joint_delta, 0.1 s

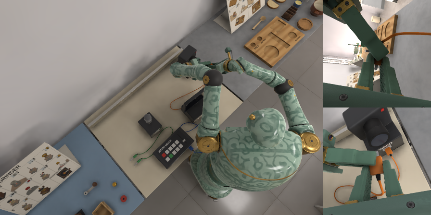R joints 100 -5 -68 78 -143 87 23, 563 184 1077, 44 54 -72, 59 -78 -22, 20. L joints 142 -4 146 99 -34 -128 -4, 575 204 1076, 34 -92 -21, -8 19 -98, 11. Torso joints 244. Base. Camera -88 426 2129, 33 5 -94, 3 -100 -4

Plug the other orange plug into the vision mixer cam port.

R501502501501500500501480 L500500500501500500499489 B500500500
